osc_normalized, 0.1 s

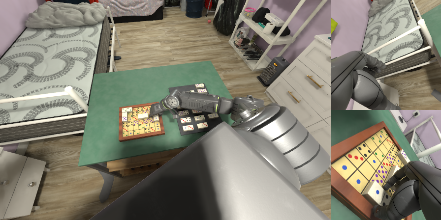R 457 -214 758, 19 -7 -98, 41 91 1, 20, tips 12 18 104, 12 63 105, 5 37 53, -9 35 47, -18 35 43. L 433 364 1134, 0 0 -100, -100 0 0, 81, tips 13 10 103, 18 -89 104, 3 -90 105, -11 -90 102, -24 -88 86. Base. Head -35 57. Camera 110 -39 1416, 45 -31 -84, -57 -82 0

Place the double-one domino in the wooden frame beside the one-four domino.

[0.001, -0.001, 0.045, 0.000, 0.000, 0.000, 0.48, 0.000, 0.000, 0.000, 0.000, 0.000, 0.000, 0.000, -0.001, 0.015, 0.000, 0.000, 0.009, 0.000, 0.000, 0.000, 0.000, 0.000, 0.000, 0.000, 0.000, 0.000, -1.00, 0.000, 0.000, 0.000, 0.000, 0.000, 0.000, 0.000, 0.000, 0.000, 0.000, 0.000, 0.000, 0.000, 0.000, 0.000, 0.000, 0.000, 0.000, 0.000, 0.000]
